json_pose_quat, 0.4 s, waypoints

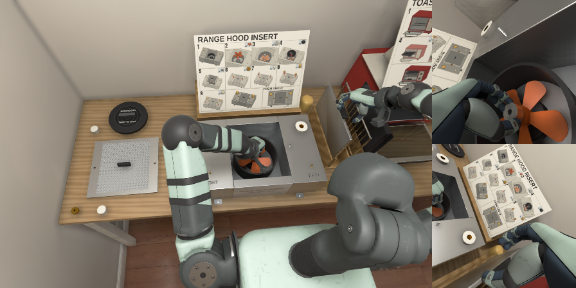R 461 -273 318, 1 0 -100, 90 43 1, 48, tips 12 9 105, 20 69 106, 5 70 105, -8 34 55. L 459 -11 75, -1 1 -100, -75 66 1, 20, tips 13 -23 104, 21 -56 105, 5 -55 105, -8 -34 51. Base. Camera 22 194 975, 48 -5 -87, -9 -100 1
{"right": {"position": [0.461, -0.273, 0.318], "rotation": [0.003, 0.534, 0.846, 0.004], "gripper": 0.048, "thumb": [0.012, 0.009, 0.105], "index": [0.020, 0.069, 0.106], "middle": [0.005, 0.070, 0.105], "ring": [-0.008, 0.034, 0.055]}, "left": {"position": [0.459, -0.011, 0.075], "rotation": [0.002, 0.411, -0.912, -0.004], "gripper": 0.020, "thumb": [0.013, -0.023, 0.104], "index": [0.021, -0.056, 0.105], "middle": [0.005, -0.055, 0.105], "ring": [-0.008, -0.034, 0.051]}, "base": [0.000, 0.000, 0.000]}

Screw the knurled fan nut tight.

{"right": {"position": [0.461, -0.274, 0.318], "thumb": [0.013, 0.009, 0.105], "index": [0.019, 0.070, 0.106], "middle": [0.005, 0.069, 0.105]}, "left": {"position": [0.458, -0.011, 0.076], "rotation": [0.002, -0.015, -1.000, 0.000], "gripper": 0.006, "thumb": [0.014, -0.035, 0.100], "index": [0.019, -0.046, 0.102], "middle": [0.005, -0.047, 0.102], "ring": [-0.008, -0.034, 0.048]}}
